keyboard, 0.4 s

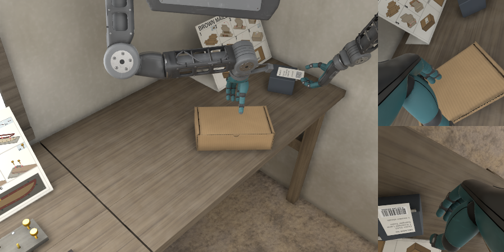R 491 820 1306, -67 28 69, -7 90 -44, 33, tips 15 23 124, 21 71 125, 4 71 125, -12 72 122. L 178 772 1032, 0 97 -24, 5 -24 -97, 93, tips 15 7 124, 21 -101 126, 4 -101 125, -12 -102 122. Base. Camera 966, 1 65 76, 100 -1 0

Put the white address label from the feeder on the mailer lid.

R> d28 f3 w2 i9 q8 l8 x1
